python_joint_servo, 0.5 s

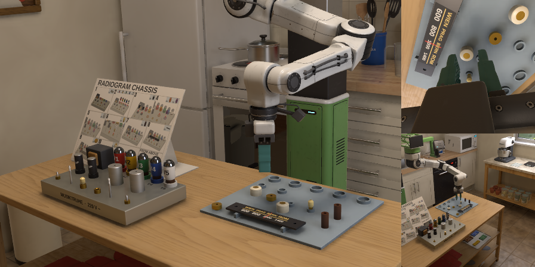R joints -97 73 102 103 -71 -82 44, 641 277 129, 1 0 -100, -80 -61 0, 29. Torso joints 519. Base. Camera 1753 1078 608, -71 -65 -27, -66 75 -5
arm.servo_j([-1.696, 1.275, 1.778, 1.792, -1.236, -1.435, 0.772])
arm.gripper.move(0.029)
torso.move(0.519)
base.move(0.000, 0.000, 0.000)

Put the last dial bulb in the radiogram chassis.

arm.servo_j([-1.854, 1.192, 1.789, 1.565, -1.188, -1.361, 0.606])
